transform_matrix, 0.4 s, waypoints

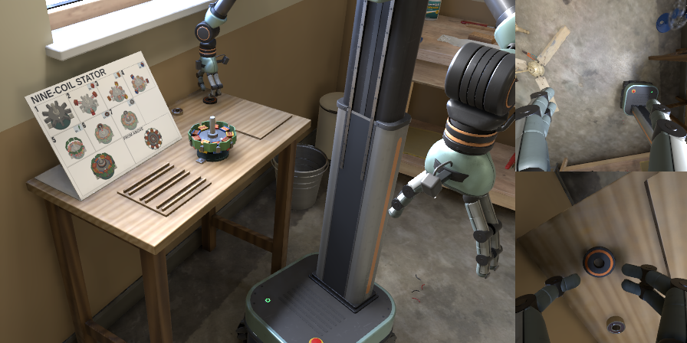R 17 -638 36, 1 0 -100, 10 99 0, 53, tips 0 -36 133, 12 34 134, -12 35 134. L 463 546 376, 0 0 -100, 0 -100 0, 126, tips 0 75 145, 12 -74 147, -12 -74 147. Base. Camera 1031 795 835, -56 -63 -54, -76 65 4
right matrix: -0.995 0.102 0.008 0.017 0.102 0.995 0.004 -0.638 -0.008 0.005 -1.000 0.036; gripper: 0.053; thumb: 0.000 -0.036 0.133; index: 0.012 0.034 0.134; middle: -0.012 0.035 0.134
left matrix: 1.000 0.000 -0.001 0.463 0.000 -1.000 -0.001 0.546 -0.001 0.001 -1.000 0.376; gripper: 0.126; thumb: 0.000 0.075 0.145; index: 0.012 -0.074 0.147; middle: -0.012 -0.074 0.147
base: 0.000 0.000 0.000

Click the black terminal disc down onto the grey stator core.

right matrix: -0.992 0.124 0.002 0.009 0.124 0.992 -0.001 -0.640 -0.002 -0.001 -1.000 0.030; gripper: 0.054; index: 0.012 0.035 0.134
left matrix: 1.000 0.000 -0.001 0.464 0.000 -1.000 -0.001 0.546 -0.001 0.001 -1.000 0.376
